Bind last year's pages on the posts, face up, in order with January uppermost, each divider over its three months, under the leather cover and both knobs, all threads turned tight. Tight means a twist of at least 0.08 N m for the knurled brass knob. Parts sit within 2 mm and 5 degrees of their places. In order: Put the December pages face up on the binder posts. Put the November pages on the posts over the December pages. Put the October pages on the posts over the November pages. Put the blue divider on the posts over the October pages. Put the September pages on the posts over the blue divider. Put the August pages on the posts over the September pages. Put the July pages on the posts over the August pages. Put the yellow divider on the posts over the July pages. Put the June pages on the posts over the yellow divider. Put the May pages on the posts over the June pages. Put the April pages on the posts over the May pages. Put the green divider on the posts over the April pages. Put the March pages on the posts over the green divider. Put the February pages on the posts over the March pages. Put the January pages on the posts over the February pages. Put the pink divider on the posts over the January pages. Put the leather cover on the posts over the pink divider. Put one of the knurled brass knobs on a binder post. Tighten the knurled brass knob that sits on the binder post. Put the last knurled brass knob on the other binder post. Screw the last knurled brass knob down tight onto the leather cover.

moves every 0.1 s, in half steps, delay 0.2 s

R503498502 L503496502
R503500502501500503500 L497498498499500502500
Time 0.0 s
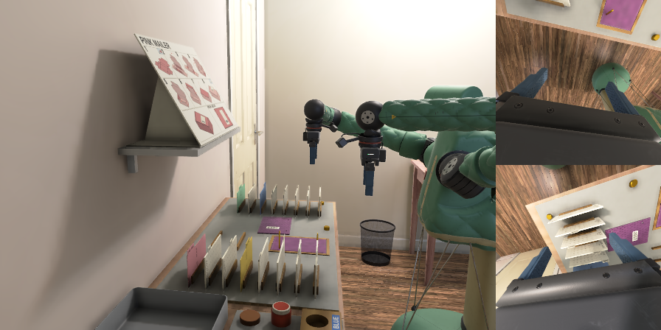C511 R571583667500600500475500403110e617547783 L589579536500600500525500597110e702522480

R504504505501498507500 L487502490500500504500
R506510510502496513500 L467508477502500508500
R506518515503496520500 L447512464502498513500
R508526518505494528500 L429518454503498515500
R508530523506492531500 L419520448504498518500
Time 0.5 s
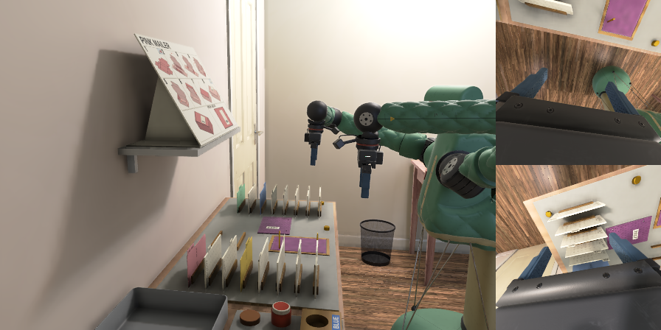C511 R572585668494600501477500403110e618547784 L583580533496600501524500597110e701524479

R508530523506492531500 L415522444504498521500
R508524518505492528500 L416522442504498523500
R507518516504494521500 L415520444504498523500
R506510510502496513500 L411520442504496523500e451546485
R503504506501500507500 L418520446503496520500e452544487
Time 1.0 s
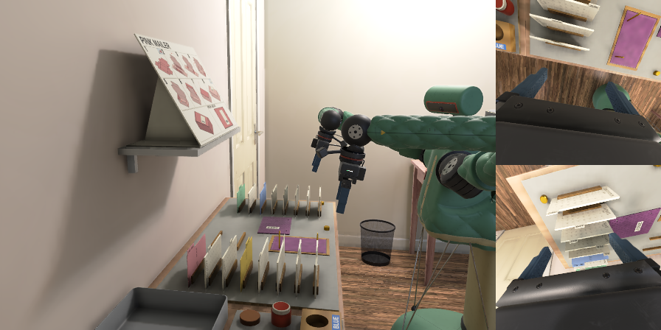C511 R573593672468595505484500401110e622548791 L561587519480598505523500597110e693534474

R503500504 L427518450502498517500e456544489
R503498502500500500500 L447512464501500514500
L465504476501500510500
L485498490
R503496502 L497496498498498503500
